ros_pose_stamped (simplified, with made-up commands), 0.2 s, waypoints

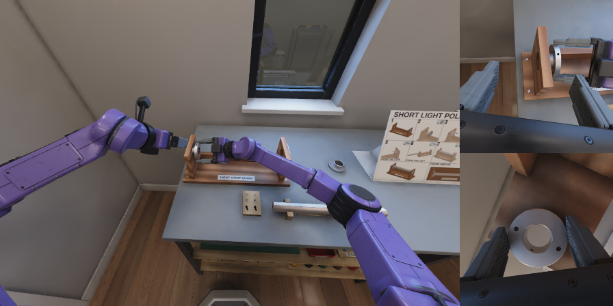R 624 121 122, 28 90 -33, -82 4 -57, 71. L 552 197 243, 69 -18 -71, -26 -97 0, 90. Base. Head 0 45. Camera 132 0 605, 71 0 -71, 0 -100 0
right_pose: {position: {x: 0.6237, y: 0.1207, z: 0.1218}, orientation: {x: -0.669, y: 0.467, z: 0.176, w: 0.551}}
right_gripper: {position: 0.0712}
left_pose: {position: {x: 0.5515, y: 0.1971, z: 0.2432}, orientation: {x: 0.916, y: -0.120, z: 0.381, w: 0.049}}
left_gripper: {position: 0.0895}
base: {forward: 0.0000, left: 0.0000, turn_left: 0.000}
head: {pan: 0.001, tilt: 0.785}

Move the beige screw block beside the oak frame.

right_pose: {position: {x: 0.6238, y: 0.1271, z: 0.1221}, orientation: {x: -0.668, y: 0.467, z: 0.176, w: 0.552}}
right_gripper: {position: 0.0612}
base: {forward: 0.0002, left: 0.0000, turn_left: 0.000}
